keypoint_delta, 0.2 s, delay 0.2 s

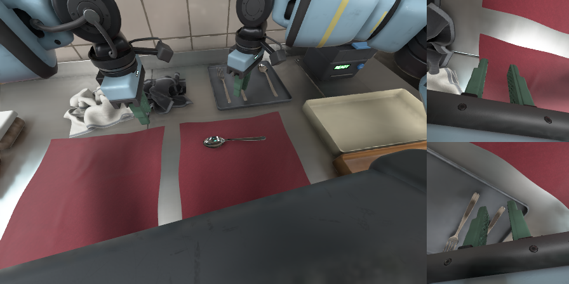R 84 314 396, -1 100 0, -60 -1 -80, 29. L -169 284 266, 0 100 0, 14 0 -99, 30. Base. Head -14 57. Camera 388, 0 84 54, 100 0 0

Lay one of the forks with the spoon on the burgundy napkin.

R508504551511500491490500513 L500500500
